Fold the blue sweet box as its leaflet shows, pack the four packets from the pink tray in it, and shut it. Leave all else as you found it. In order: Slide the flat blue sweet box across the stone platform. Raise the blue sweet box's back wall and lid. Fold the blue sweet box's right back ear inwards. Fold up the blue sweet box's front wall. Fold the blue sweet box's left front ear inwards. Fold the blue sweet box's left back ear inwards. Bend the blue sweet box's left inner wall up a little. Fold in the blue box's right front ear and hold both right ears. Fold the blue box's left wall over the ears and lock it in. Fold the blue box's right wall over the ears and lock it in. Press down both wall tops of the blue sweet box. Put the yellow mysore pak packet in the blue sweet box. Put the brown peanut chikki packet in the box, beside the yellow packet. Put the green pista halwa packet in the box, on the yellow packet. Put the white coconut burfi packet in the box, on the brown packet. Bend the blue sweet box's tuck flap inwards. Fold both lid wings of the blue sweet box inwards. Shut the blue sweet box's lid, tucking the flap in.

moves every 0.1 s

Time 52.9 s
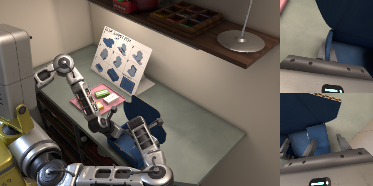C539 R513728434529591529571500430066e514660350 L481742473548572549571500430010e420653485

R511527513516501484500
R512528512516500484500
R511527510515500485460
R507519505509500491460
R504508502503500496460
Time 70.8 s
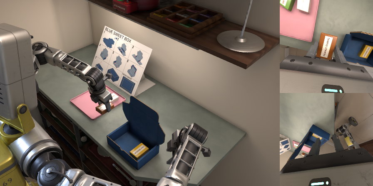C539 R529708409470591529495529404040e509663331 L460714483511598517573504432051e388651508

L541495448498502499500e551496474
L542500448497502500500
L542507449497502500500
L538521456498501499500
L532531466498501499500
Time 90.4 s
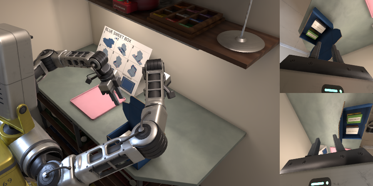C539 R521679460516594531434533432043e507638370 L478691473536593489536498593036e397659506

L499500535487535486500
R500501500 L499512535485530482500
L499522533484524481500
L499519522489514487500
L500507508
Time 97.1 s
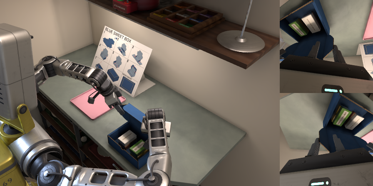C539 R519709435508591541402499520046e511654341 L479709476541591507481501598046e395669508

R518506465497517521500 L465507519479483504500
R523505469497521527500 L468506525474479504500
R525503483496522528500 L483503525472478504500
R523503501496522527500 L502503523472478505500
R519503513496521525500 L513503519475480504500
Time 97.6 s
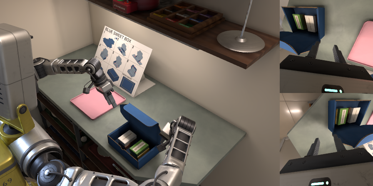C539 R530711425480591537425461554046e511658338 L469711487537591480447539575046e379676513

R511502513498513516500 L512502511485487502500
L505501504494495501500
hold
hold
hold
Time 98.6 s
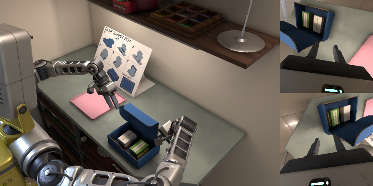C539 R524712427473588539438453563046e511658340 L471712481538588472438547563046e381678512

R480500506 L506500478
R483500509501497499500 L510500481501503499500
R492500513505481492500 L513500491508519494500
R502500515511464485500 L515500502515536488500
R507500516514456481500 L516499507519545485500
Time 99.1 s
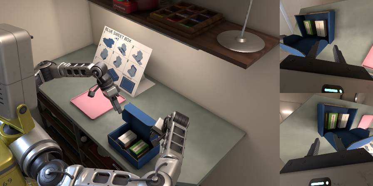C539 R520712433472588538415459532046e512658343 L477712477538588471469541586046e387678510

R507499515515454480500 L516498506520546485500
R505497516515454480500e503501515 L516497504520546485500
R503496516515454480500 L516495502520546485500
R500494515514454479500 L515494500520546484500
R498494513514454480500 L514494498520546484500
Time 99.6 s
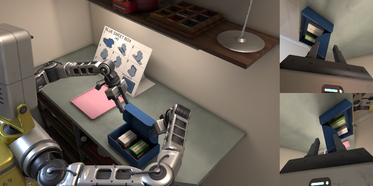C539 R521709441473588538415496448046e514660351 L485709478538588471554504584046e394677507

R497493511514456481500 L511493497519545485500
R495494508514459482488 L507494495518541487488
R491498499511471485500 L499498491514529489500
R487504490509483489500e498501481 L490504487511516491500
R484510484510494488500 L484510484512506490500
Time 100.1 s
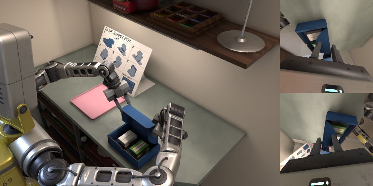C539 R517709441476588541457529414034e514662350 L484709474541588476586471542035e396677507

R483514482512500485500 L482514482515501487500
R484516484512502485500 L483516483515498487500
R486516487511503487500 L486517487513497489500
R490517489510503488500 L488518490511497491500
R492515490507504491511 L490517492510497492500e495506501
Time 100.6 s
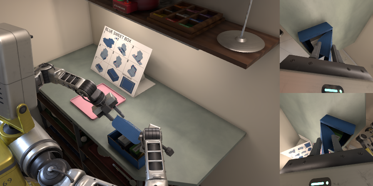C539 R510717433500580559465556425034e509666330 L477717467559580499576444534035e387680510

R498504489496508500500 L494511495506498495500
R502491487485514509500
R496481484479517514500
R483480484478517515500e507480521
R470487506480516514500e512478542
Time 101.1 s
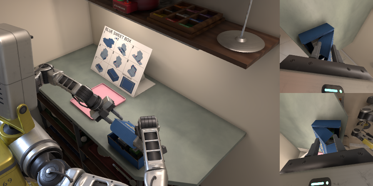C539 R505711426497594535438525426045e510662333 L476718466562578503574441533035e386681510

R463496529483514512500e513477563
R473501527490508507500
R489501510
hold
R500500500500500500500
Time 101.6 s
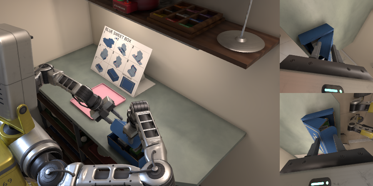C539 R496711434492597524429511431045e513656351 L476719466562579503574441533035e386681510

hold
hold
R498502504499499501500 L497499505485489507506
R495504507499499502500 L494501510470478515500
R495508506501499499500 L496518512463473518500
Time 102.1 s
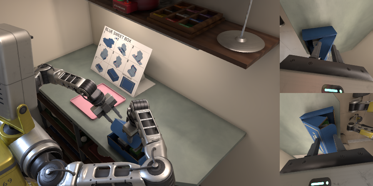C539 R495712436491597522429509430046e513656353 L474719469551585491571464561034e385682510

R497511503505499496500 L498535510465474517500
R500512500506500495500 L500534505478484511500
R501513500506500494500 L502522501492494504500
R501518499507500492500 L502510499
R500522499510500490500
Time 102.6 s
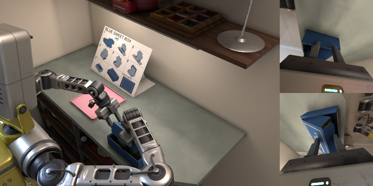C539 R494718437503594534432526432046e513658350 L474731470543587476559492580040e384690509

R499520498509500491500 L500503500
R498514498507500493500
R498511498505500496500
R499510499502500498500
R499509499
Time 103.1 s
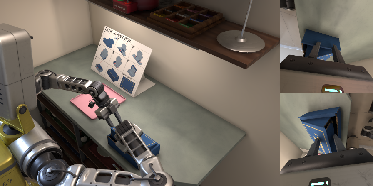C539 R493724436512589543435540435046e513662346 L474731470543587476559492580040e384690509

R499508499499500501506
R496506495495500506500
R493504492490500510506
R493505493488500511500
R494508495490500511500e501496511
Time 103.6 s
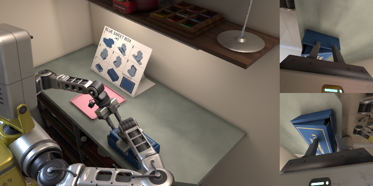C539 R491727434500595531431523431056e514662348 L474731470543587476559493580040e384690509

R496510497492500508500
R498511498495500505500
R499513498
R500513499499500501500
R500509499
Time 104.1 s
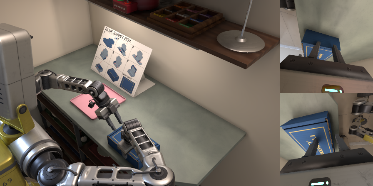C539 R490732433494596526430515430056e514663351 L474731470543587476559493580040e384690509

hold
hold
R508478492499500501533 L495482502501500500540
R516454484 L488461502501500500540
R526446476 L480449499502501500536
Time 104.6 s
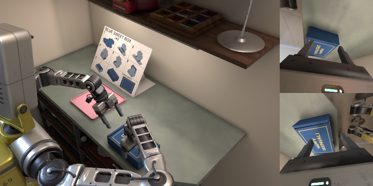C539 R495720428494596525430514430089e513661346 L471721471543587477559492580091e382686510

R533454469 L473454495501501500500
R539460465 L469458492
R537465466 L468463490
R524479478 L478478493
R509493492 L492493497
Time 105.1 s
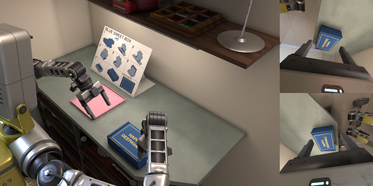C539 R510703414493596526430514430089e507660329 L457703467543587477560491580090e374677514

R502500500
hold
L500500500
hold
hold
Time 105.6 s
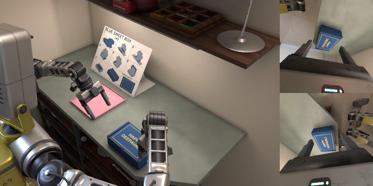C539 R511703414493597525430514430089e507660329 L457703467543587477560492580090e374677514

R500500500
hold
hold
hold
hold
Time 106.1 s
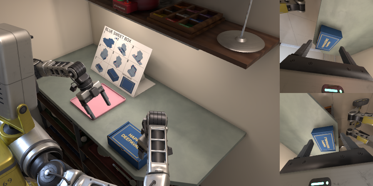C539 R511703414494597525430514430089e508660329 L457703467543587477560492580090e374677514

done
